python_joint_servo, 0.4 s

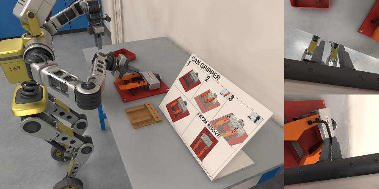R joints 84 61 -90 135 -157 75 -8, 489 -196 112, 88 2 -48, 48 4 88, 4. L joints 109 21 -80 106 -68 100 98, 346 30 187, 0 0 -100, 16 -99 0, 34. Torso joints 348. Base. Camera 182 -1073 657, 29 75 -60, 93 -36 0
right.servo_j([1.462, 1.058, -1.573, 2.363, -2.733, 1.309, -0.139])
right.gripper.move(0.004)
left.servo_j([1.899, 0.369, -1.404, 1.851, -1.195, 1.752, 1.703])
left.gripper.move(0.034)
torso.move(0.348)
base.move(0.000, 0.000, 0.000)

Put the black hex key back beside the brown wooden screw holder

right.servo_j([1.475, 1.179, -1.412, 2.385, -2.479, 1.288, 0.100])
right.gripper.move(0.000)
